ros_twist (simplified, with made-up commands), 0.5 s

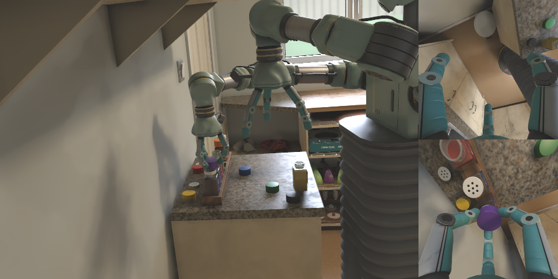R 637 -60 139, -1 0 -100, -42 91 0, 38, tips 0 -25 146, 24 14 146, -23 14 146. L 483 226 316, 0 0 -100, 0 -100 0, 142, tips 0 82 147, 71 -41 147, -71 -41 147. Base. Camera 660 1161 568, -2 -96 -28, -99 5 -10

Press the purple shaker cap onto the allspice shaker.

right_twist: {linear: {x: 0.002, y: 0.003, z: -0.002}, angular: {x: 0.00, y: 0.00, z: 0.00}}
right_gripper: {position: 0.023}
right_thumb: {thumb_x: 0.000, thumb_y: 0.000, thumb_z: 0.000}
right_index: {index_x: 0.000, index_y: 0.000, index_z: 0.000}
right_middle: {middle_x: 0.000, middle_y: 0.000, middle_z: 0.000}
left_twist: {linear: {x: -0.001, y: -0.002, z: 0.001}, angular: {x: 0.00, y: 0.00, z: 0.00}}
left_gripper: {position: 0.142}
left_thumb: {thumb_x: 0.000, thumb_y: 0.000, thumb_z: 0.000}
left_index: {index_x: 0.000, index_y: 0.000, index_z: 0.000}
left_middle: {middle_x: 0.000, middle_y: 0.000, middle_z: 0.000}
cmd_vel: {linear: {x: 0.000, y: 0.000}, angular: {z: 0.000}}
